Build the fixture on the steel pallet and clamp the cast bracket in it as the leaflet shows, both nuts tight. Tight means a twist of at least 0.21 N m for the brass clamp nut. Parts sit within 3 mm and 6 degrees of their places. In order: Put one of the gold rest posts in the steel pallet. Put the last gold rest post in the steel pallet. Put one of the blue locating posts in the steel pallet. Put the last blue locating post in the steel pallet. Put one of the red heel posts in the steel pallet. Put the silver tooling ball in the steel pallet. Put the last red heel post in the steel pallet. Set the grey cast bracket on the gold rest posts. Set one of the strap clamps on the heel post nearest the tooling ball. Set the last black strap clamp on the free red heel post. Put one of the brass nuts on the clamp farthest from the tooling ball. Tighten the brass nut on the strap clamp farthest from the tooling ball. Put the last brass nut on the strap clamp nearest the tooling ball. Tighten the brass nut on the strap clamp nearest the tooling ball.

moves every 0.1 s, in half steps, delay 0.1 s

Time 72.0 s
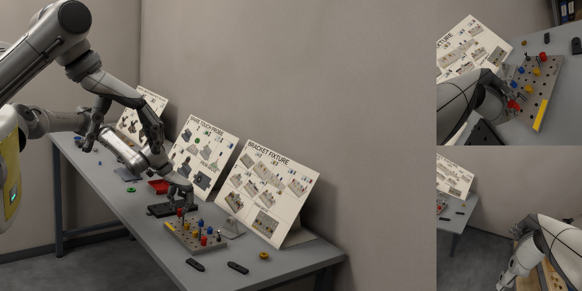C518 R456571453500600501598500521104t509490633i525612635m507613635r489613631e391569389 L477690629500600500400500506010t516465634i526436635m506442634r489454560e378627680

L497500501t499492497
Lt499492497
Lt499491498m500501499
Lt499491498i499507498m500502499
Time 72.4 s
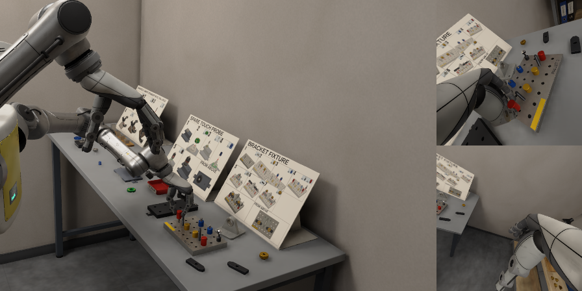C518 R456571453500600501598500521104t509490633i525612635m507613635r489613631e391569389 L477690629500600500400500506011t516465633i526435635m506441634r489454560e378627680

L498498503t499491498
Lt499491498
Lt499490498i498508498
Lt499490497
